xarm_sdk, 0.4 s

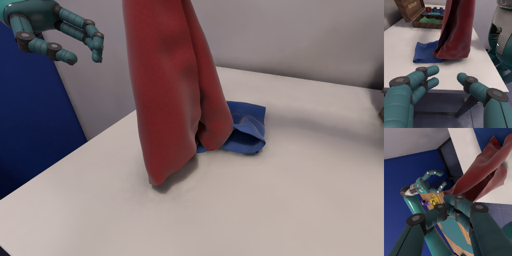R 368 147 272, 1 70 -71, -35 -67 -66, 0, tips 0 2 142, 12 1 146, -12 2 147. L 387 329 122, -3 -88 -47, -100 2 1, 30, tips 0 24 145, 12 -23 147, -12 -23 147. Base. Head 26 35. Camera 187 38 194, 73 36 -58, 44 -90 0
right.set_servo_cartesian([367.6, 147.2, 271.9, -137.2, 13.9, -15.3])
right.set_gripper_position(0)
right.move_thumb(0.0, 2.2, 142.4)
right.move_index(11.5, 0.8, 146.0)
right.move_middle(-11.5, 2.4, 147.4)
left.set_servo_cartesian([387.5, 328.6, 122.1, 178.8, -61.9, -90.3])
left.set_gripper_position(201)
left.move_thumb(0.0, 24.0, 145.2)
left.move_index(11.5, -22.9, 146.6)
left.move_middle(-11.5, -23.0, 146.6)
base.move(0.0, 0.0, 0.0)
head.move(25.8, 35.4)

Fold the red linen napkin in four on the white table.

right.set_servo_cartesian([335.0, 160.0, 264.2, -136.5, 10.7, -12.0])
right.move_thumb(0.0, 19.2, 131.7)
right.move_index(11.5, -16.3, 136.3)
right.move_middle(-11.5, -17.4, 136.1)
left.set_servo_cartesian([387.4, 328.7, 122.1, 178.8, -61.9, -90.3])
left.move_thumb(0.0, 23.7, 145.2)
left.move_index(11.5, -22.8, 146.7)
left.move_middle(-11.5, -23.3, 146.1)
base.move(-0.1, 0.0, 0.0)
